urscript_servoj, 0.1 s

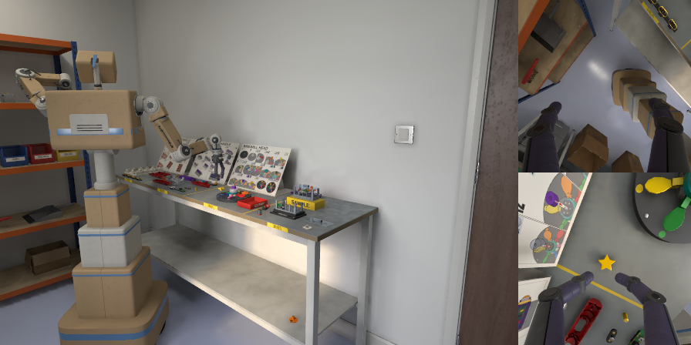R joints 0 24 35 93 56 -111 110, 215 -606 84, 4 -8 -100, -94 34 -6, 31, tips 0 -25 146, 0 23 147. L joints 142 47 -124 114 -84 33 -122, 335 351 381, 0 0 -100, 0 -100 0, 126, tips 0 75 146, 0 -74 147. Torso joints 626. Base. Camera -1812 -838 501, 98 0 -19, -1 -100 -1
servoj([-0.0055, 0.4151, 0.6097, 1.6245, 0.9790, -1.9378, 1.9191]) # right
rq_move(192) # right
set_thumb([0.000, -0.025, 0.146]) # right
set_index([0.000, 0.023, 0.147]) # right
servoj([2.4818, 0.8264, -2.1637, 1.9902, -1.4612, 0.5734, -2.1275]) # left
rq_move(0) # left
set_thumb([0.000, 0.075, 0.146]) # left
set_index([0.000, -0.074, 0.147]) # left
set_torso([0.626])
set_base([0.000, 0.000, 0.0000])

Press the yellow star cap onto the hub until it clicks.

servoj([0.0769, 0.4027, 0.6402, 1.4730, 0.9485, -1.9022, 1.8678]) # right
set_index([0.000, 0.024, 0.147]) # right
servoj([2.4826, 0.8275, -2.1635, 1.9918, -1.4616, 0.5738, -2.1270]) # left
set_base([0.000, 0.000, -0.0001])
